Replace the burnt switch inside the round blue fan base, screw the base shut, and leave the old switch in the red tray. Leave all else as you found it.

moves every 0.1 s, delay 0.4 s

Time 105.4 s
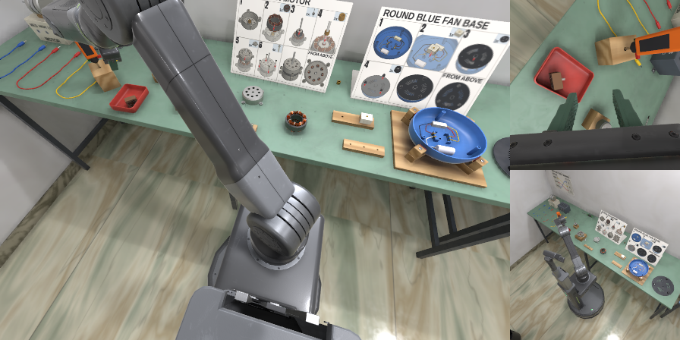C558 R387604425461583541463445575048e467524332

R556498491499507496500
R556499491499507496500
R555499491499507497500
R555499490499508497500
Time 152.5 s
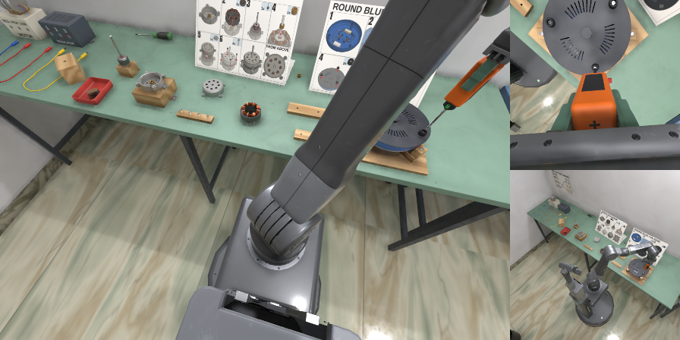C558 R631587362499600501583500556042e550514319

R498501499
R498500499499501500500
hold
hold
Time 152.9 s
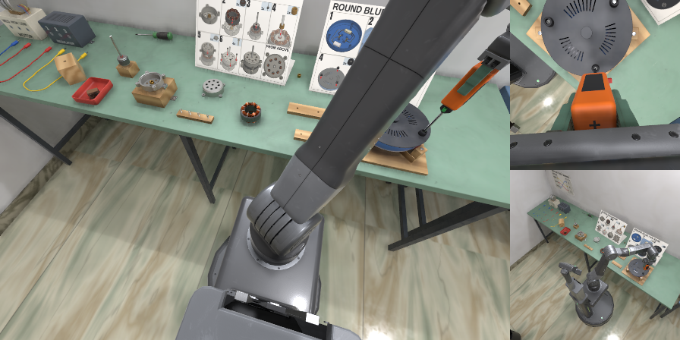C558 R631590362499600501583500556042e550514319

R499501499
R499503499
R498504499
R498506499
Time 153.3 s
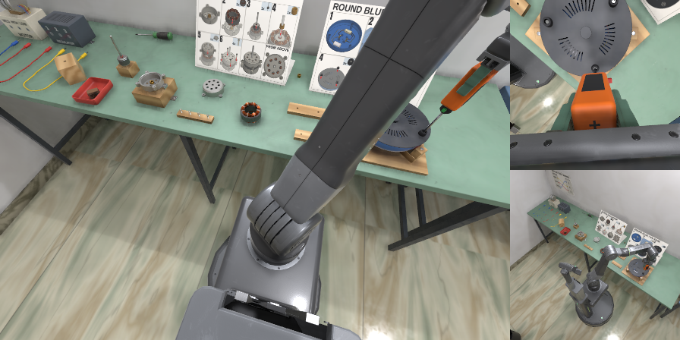C558 R631590362499600501584500555042e550514319

hold
R499506500
R499507500
hold
hold
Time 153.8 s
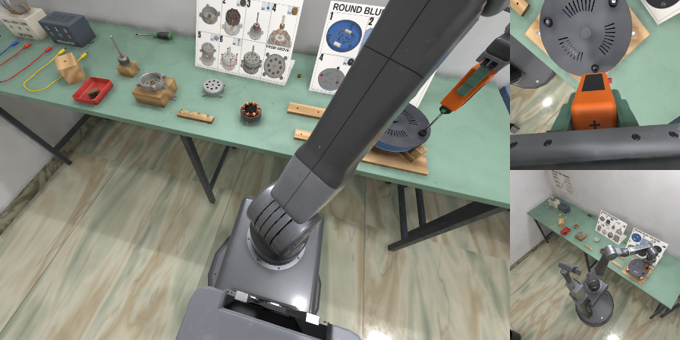C558 R631590362500600501583500555042e551514319

hold
R499507499
hold
R499507499
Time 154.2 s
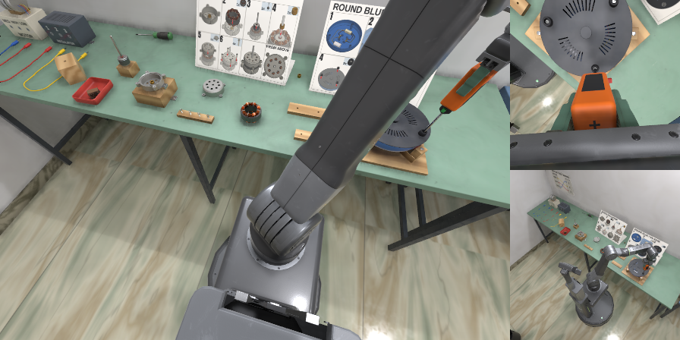C558 R631590362500600501583500556042e551514319

hold
hold
hold
hold
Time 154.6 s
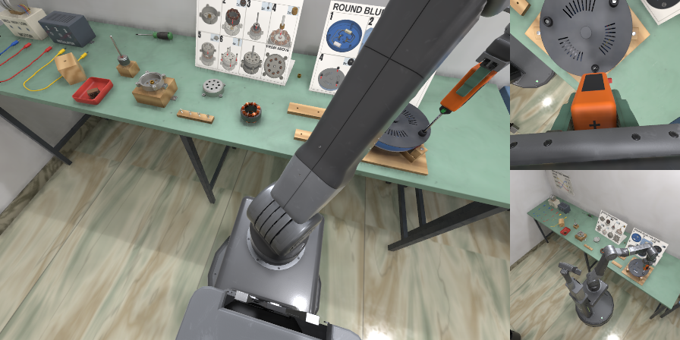C558 R631590362500600501583500556042e551514319

hold
hold
hold
R499507500
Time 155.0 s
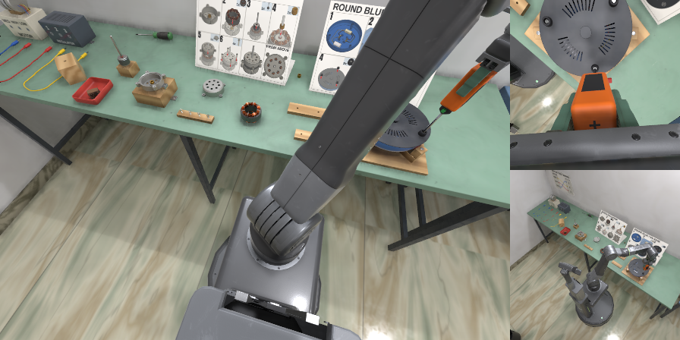C558 R631591362500600501583500555042e551514319

hold
hold
hold
hold
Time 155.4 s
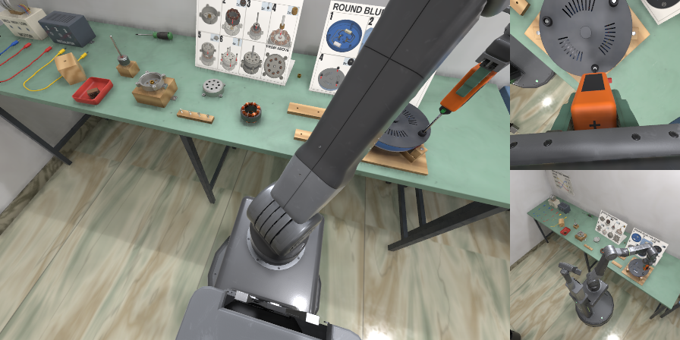C558 R631591362500600501583500556042e551514319

hold
hold
hold
R498506499
